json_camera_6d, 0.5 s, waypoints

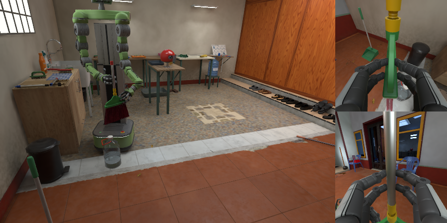R -468 -265 1618, 74 27 -61, -67 27 -69, 15, tips 18 -15 145, 18 15 146, -18 15 145, -18 -15 145. L -427 -101 1730, -59 70 -40, -74 -27 62, 5, tips 18 11 146, 18 -11 145, -18 -20 145, -18 19 146. Base. Camera 1347, 2 -92 -39
{"right": {"position": [-0.468, -0.265, 1.618], "rotation": [0.022, -0.922, -0.387, -0.670, 0.274, -0.690], "gripper": 0.015, "thumb": [0.018, -0.015, 0.145], "index": [0.018, 0.015, 0.146], "middle": [-0.018, 0.015, 0.145], "ring": [-0.018, -0.015, 0.145]}, "left": {"position": [-0.427, -0.101, 1.730], "rotation": [-0.320, -0.663, -0.677, -0.738, -0.273, 0.617], "gripper": 0.005, "thumb": [0.018, 0.011, 0.146], "index": [0.018, -0.011, 0.145], "middle": [-0.018, -0.020, 0.145], "ring": [-0.018, 0.019, 0.146]}, "base": [0.000, 0.000, 0.000]}

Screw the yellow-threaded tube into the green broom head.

{"right": {"position": [-0.468, -0.265, 1.618], "rotation": [0.021, -0.922, -0.387, -0.671, 0.274, -0.689], "gripper": 0.016, "thumb": [0.018, -0.016, 0.145], "index": [0.018, 0.017, 0.146], "middle": [-0.018, 0.017, 0.145], "ring": [-0.018, -0.017, 0.146]}, "left": {"position": [-0.428, -0.099, 1.732], "rotation": [-0.316, -0.661, -0.680, -0.739, -0.277, 0.614], "gripper": 0.000, "thumb": [0.018, -0.014, 0.133], "index": [0.018, 0.024, 0.122], "middle": [-0.018, 0.016, 0.127], "ring": [-0.018, -0.015, 0.129]}, "base": [0.000, 0.000, 0.000]}
